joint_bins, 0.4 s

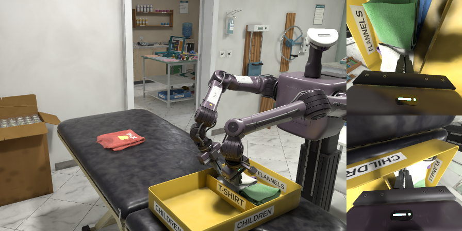R joints 101 14 -124 64 -66 54 56, 517 -65 919, -41 32 -86, -91 -1 43, 5. L joints 104 5 -130 62 -64 57 60, 515 45 919, -42 -20 -89, 90 1 -43, 3. Torso joints 720. Base. Camera 1354 873 1576, -50 -81 -31, -85 53 2

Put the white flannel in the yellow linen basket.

127 128 128 127 129 128 128 0 124 127 128 126 130 127 128 0 128 128 128 128
